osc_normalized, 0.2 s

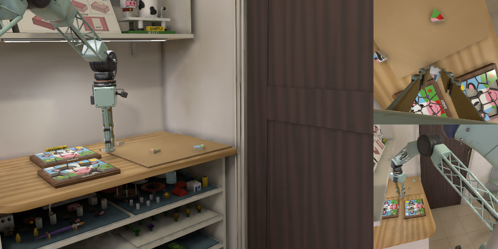R 851 523 62, 1 1 -100, -56 -83 -1, 40. Base. Camera 111 -885 425, 62 76 -18, 77 -64 -3

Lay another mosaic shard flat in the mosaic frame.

[-0.124, -0.072, 0.007, 0.001, 0.004, -0.455, 0.65, 0.000, 0.000, 0.000]
